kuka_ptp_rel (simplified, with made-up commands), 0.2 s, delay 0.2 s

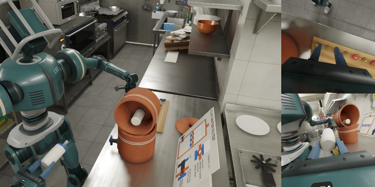R joints 32 76 -74 107 0 68 -132, 294 -187 192, -6 99 14, 100 6 0, 48. L joints -43 64 34 116 -103 88 -149, 267 446 85, -3 -16 -99, -36 92 -14, 42. Torso joints 489. Base. Camera 923 -566 919, -42 75 -51, 86 51 4

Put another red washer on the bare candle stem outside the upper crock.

R: GRIP(38.8)
L: PTP_REL {A1 0.16, A2 0.80, A3 -0.62, A4 -0.78, A5 -1.06, A6 -0.45, A7 -0.22}
